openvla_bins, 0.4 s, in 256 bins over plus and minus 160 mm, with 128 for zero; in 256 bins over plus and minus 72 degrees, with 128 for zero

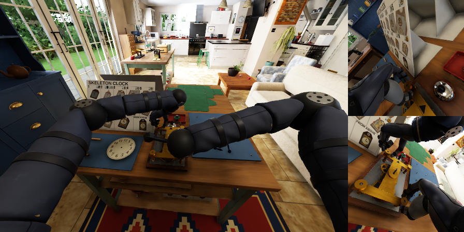R 31 161 492, 0 80 60, 26 -58 77, 16, tips 15 31 124, 24 63 125, 6 62 124, -11 43 55, -22 42 50. L -77 50 639, 0 80 60, 94 21 -27, 27, tips 15 -25 124, 23 -68 125, 7 -68 125, -10 -41 66, -21 -39 59. Base. Camera 508, 0 -80 -60

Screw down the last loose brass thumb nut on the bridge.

128 129 128 128 116 118 65 125 117 131 129 136 130 128 135 130 128 128 128 128 128 128 128 129 128 128 142 137 45 128 127 128 128 131 128 127 128 128 128 128 128 128 128 128 128 128 128
